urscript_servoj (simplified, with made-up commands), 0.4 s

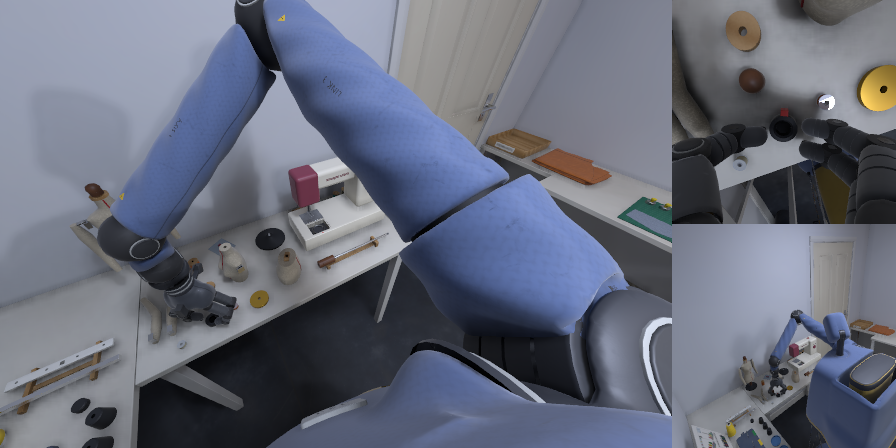R joints 112 -3 -123 116 -51 6 -42, 540 153 784, 0 0 -100, -41 -91 0, 38, tips 0 -31 159, 15 30 160, -15 30 160. Torso joints 611. Base. Camera 129 -39 1431, 63 -33 -70, -46 -89 0
servoj([1.9610, -0.0507, -2.1527, 2.0191, -0.8821, 0.1111, -0.7245])
rq_move(191)
set_thumb([0.000, -0.031, 0.159])
set_index([0.015, 0.030, 0.160])
set_middle([-0.015, 0.030, 0.160])
set_torso([0.611])
set_base([0.000, 0.000, 0.0000])

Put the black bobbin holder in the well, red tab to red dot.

servoj([1.9444, -0.0548, -2.1629, 2.0137, -0.8785, 0.0926, -0.7281])
rq_move(192)
set_index([0.015, 0.029, 0.160])
set_middle([-0.015, 0.029, 0.160])
set_base([0.000, 0.000, 0.0002])
